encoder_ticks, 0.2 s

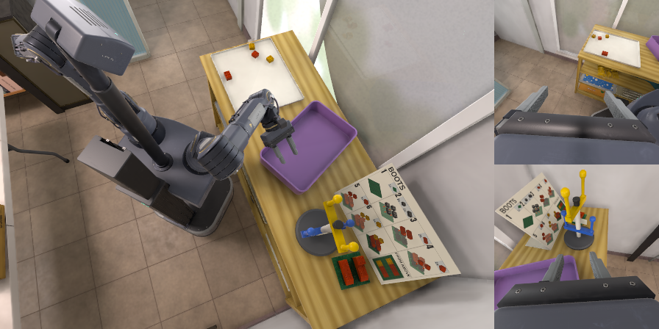R joints -13 -19 -26 131 -76 96 -54, 152 -489 301, -37 -71 -59, -89 46 0, 50. L joints 70 -16 -16 115 42 85 56, 217 423 317, 71 -34 -62, -43 -90 0, 110. Torso joints 521. Base. Camera -247 -487 1156, 33 13 -94, 43 -90 2
1899,1826,1753,3541,1179,3137,1434,50,2841,1862,1868,3359,2523,3019,2686,110,521,0,0,2048

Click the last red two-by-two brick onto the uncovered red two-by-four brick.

1870,1900,1773,3527,1200,3107,1462,50,2841,1862,1868,3359,2523,3019,2686,110,521,0,0,2048
